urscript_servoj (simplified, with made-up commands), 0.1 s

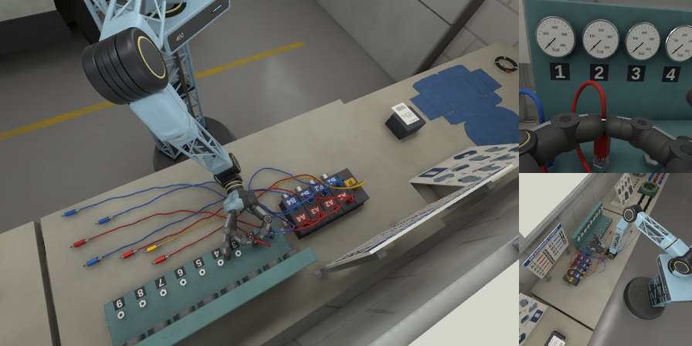R joints 51 79 21 106 -11 -88 69, 740 -436 108, 82 -57 -1, -57 -82 0, 0, tips 0 -14 159, 30 95 176, 0 8 162, -30 94 176. Torso joints 725. Base. Camera 796 -588 907, -19 40 -89, 84 54 6
servoj([0.8967, 1.3713, 0.3711, 1.8440, -0.1915, -1.5431, 1.2065])
rq_move(255)
set_thumb([0.000, -0.014, 0.159])
set_index([0.030, 0.095, 0.176])
set_middle([0.000, 0.008, 0.162])
set_ring([-0.030, 0.094, 0.176])
set_torso([0.725])
set_base([0.000, 0.000, 0.0000])

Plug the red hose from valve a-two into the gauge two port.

servoj([0.8958, 1.3759, 0.3702, 1.8401, -0.1912, -1.5409, 1.2068])
set_thumb([0.000, 0.003, 0.148])
set_middle([0.000, -0.018, 0.142])
set_base([0.000, 0.000, 0.0002])
